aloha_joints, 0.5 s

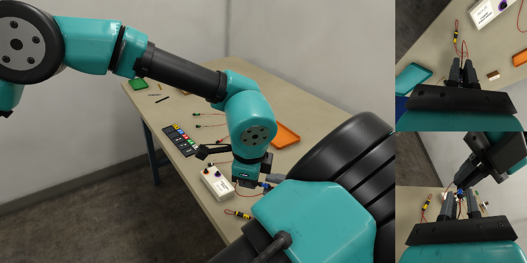R joints 21 50 77 53 102 -18, 594 -299 139, -20 98 -1, 42 9 91, 23. L joints -38 59 73 152 -56 156, 571 -253 152, 18 2 -98, 96 22 18, 11. Camera 165 -393 600, 67 46 -59, 54 -84 -4
[-0.661, 1.037, 1.267, 2.653, -0.979, 2.727, 0.11, 0.367, 0.881, 1.341, 0.929, 1.778, -0.313, 0.24]

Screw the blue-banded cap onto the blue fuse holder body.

[-0.661, 1.037, 1.267, 2.653, -0.979, 2.726, 0.00, 0.365, 0.866, 1.346, 0.946, 1.795, -1.364, 0.24]
